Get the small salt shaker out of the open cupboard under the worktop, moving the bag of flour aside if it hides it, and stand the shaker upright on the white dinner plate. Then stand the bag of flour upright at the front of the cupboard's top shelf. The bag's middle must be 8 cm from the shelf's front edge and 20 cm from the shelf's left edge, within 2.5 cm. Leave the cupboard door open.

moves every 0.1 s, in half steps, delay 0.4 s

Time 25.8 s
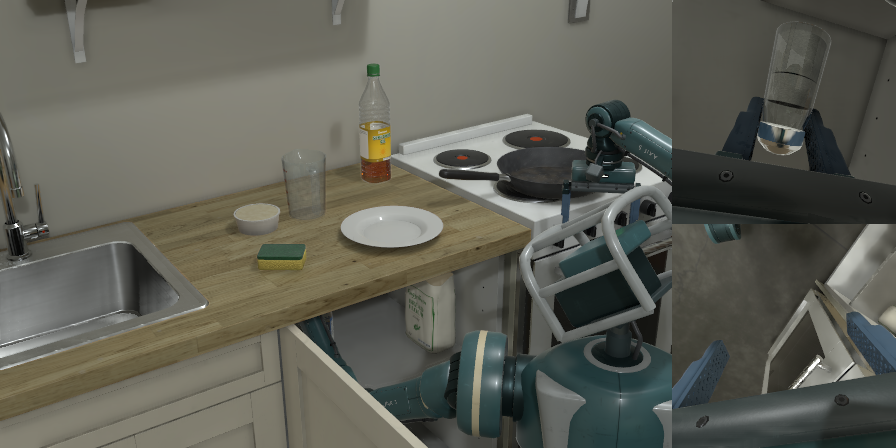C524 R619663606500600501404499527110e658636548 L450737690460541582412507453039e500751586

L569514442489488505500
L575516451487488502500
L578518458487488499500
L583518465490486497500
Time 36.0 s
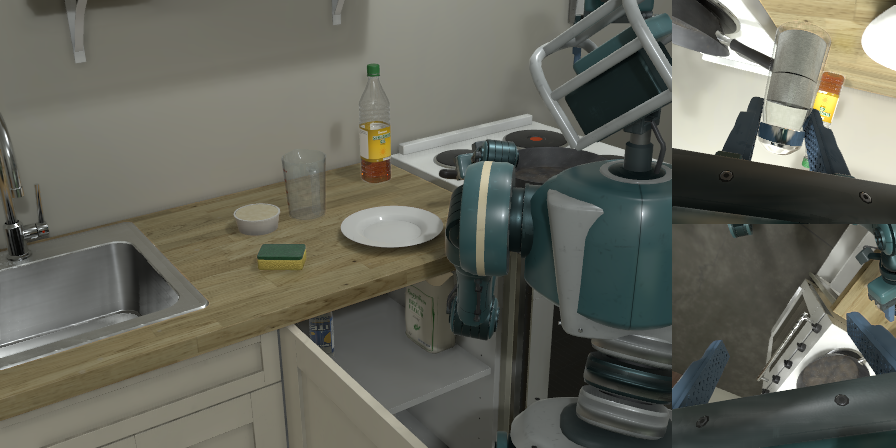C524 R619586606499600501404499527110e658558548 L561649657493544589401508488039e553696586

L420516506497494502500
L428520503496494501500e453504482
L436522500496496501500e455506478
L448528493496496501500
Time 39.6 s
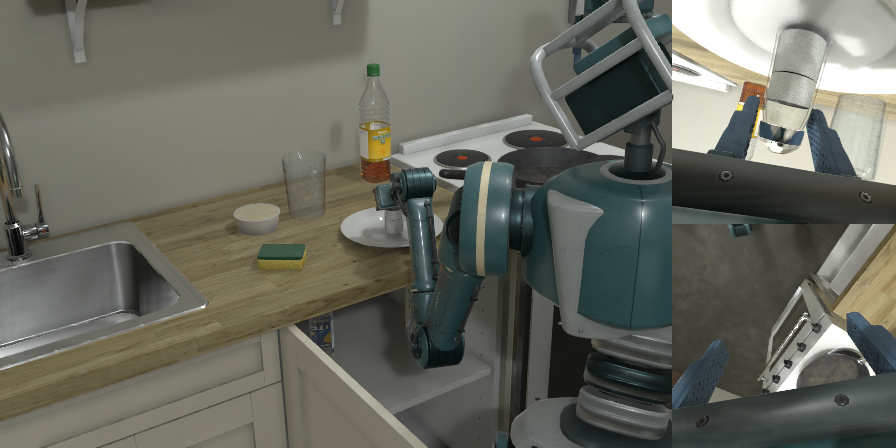C524 R619586606499600501404499527110e658558548 L523666658484551584402505478055e538702572

hold
hold
hold
hold
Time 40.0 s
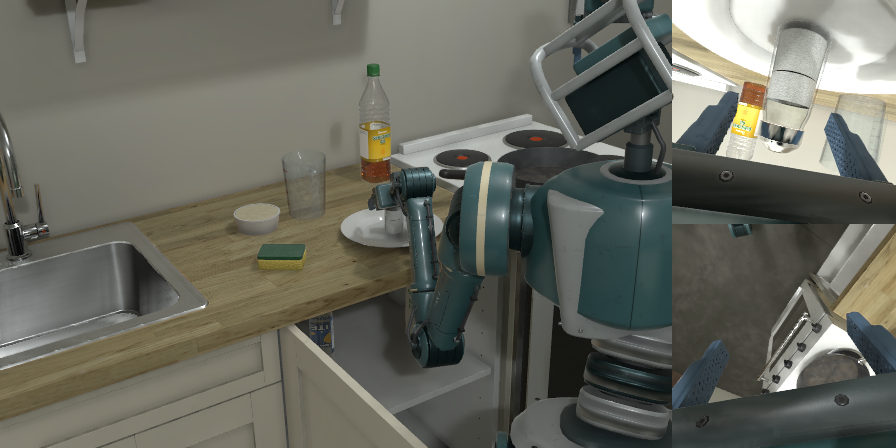C524 R619586606499600501404499527110e658558548 L522666658484551584402505478091e538702572

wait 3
L499478498503500500500
L499454498507500503500
L512432499511502505500
L528424502511502505500
L559436507510502503500
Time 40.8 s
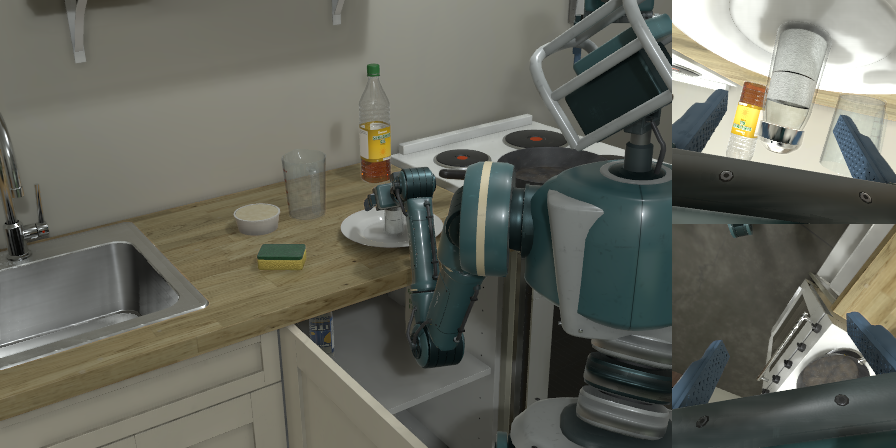C524 R619586606499600501404499527110e658558548 L523666658484551584402505478099e538702572

L587460511505504504500
L604488511502504503500
L610508505501504504495
L610520495498506504500
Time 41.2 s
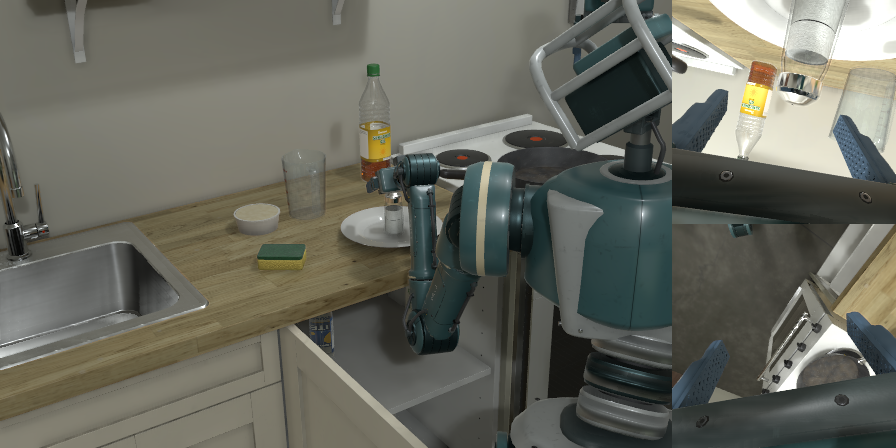C524 R619586606500600501404499527110e658558548 L526652658483545588402504480099e537697583

L609526483497508502492
L605530471497508502500
L602534464495508504493
L597536457495510504500
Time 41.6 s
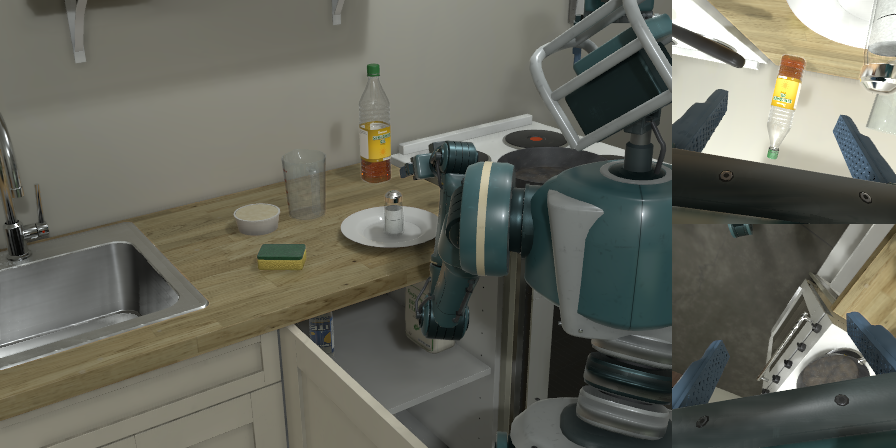C524 R619586606500600501404499527110e658558548 L548650659484543589402501482094e546697585

L594540452495510504491
L589546448495510504500e517516456
L584556449494510505487e508518453
L570572454495510504500
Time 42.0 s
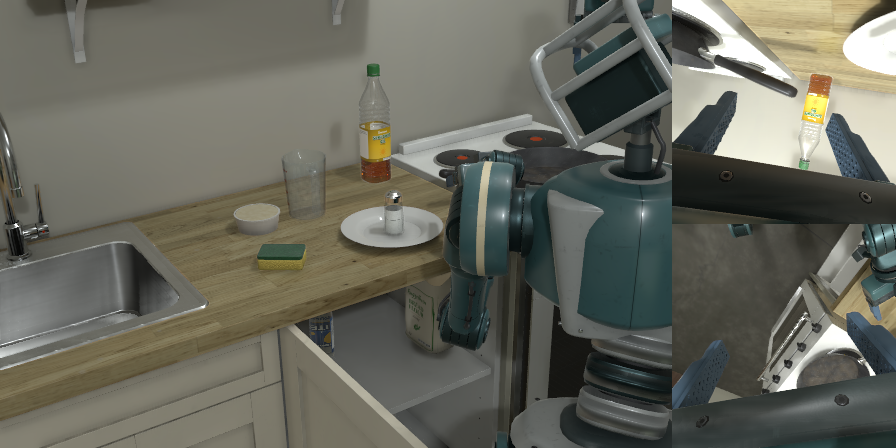C524 R619586606500600501404499527110e658558548 L570657653488545588401497487082e554700579

L555586460495508504483
L531598471494506502500
L510606480496504501483
L489610491496502498500e428508438
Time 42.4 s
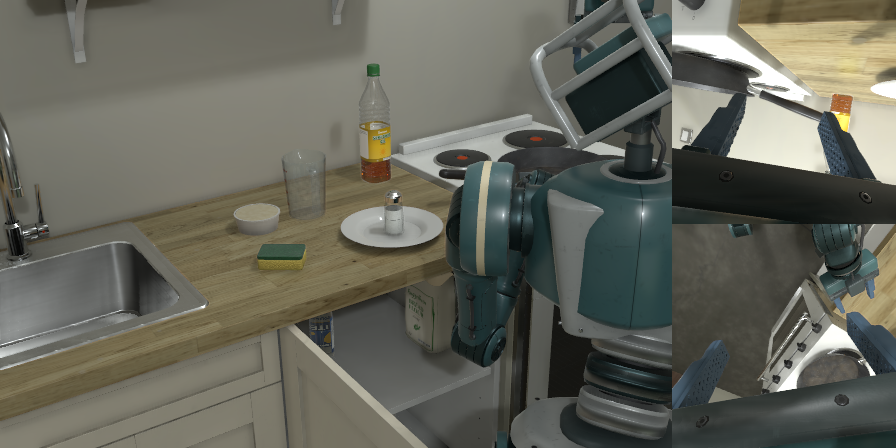C524 R619586606500600501404499527110e658558548 L588667643492548587400494494060e556704569

L474610499496500498486e425500448
L467608506497498500500e431494456
L464606509499496498489e440490462
L459602515499494498500
